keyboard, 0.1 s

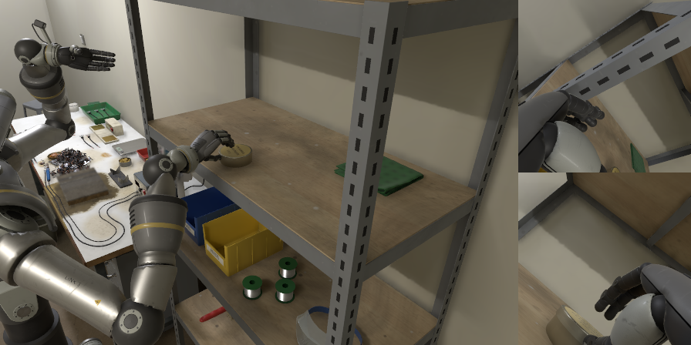R -98 432 917, 51 59 62, 38 -81 46, 25, tips 13 20 104, 18 58 105, 3 58 105, -11 58 102, -23 60 92. L -453 236 1126, 81 -8 -59, -58 -29 -76, 81, tips 13 10 103, 18 -89 104, 3 -89 105, -11 -90 102, -24 -88 86. Camera 1848, 0 48 88, 100 0 0

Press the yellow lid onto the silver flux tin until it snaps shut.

R> a1 r5 s1 k1 j2 z18 thumb 0 -4 0 index 0 3 0 middle 0 3 0 ring 0 3 0 little 0 2 0
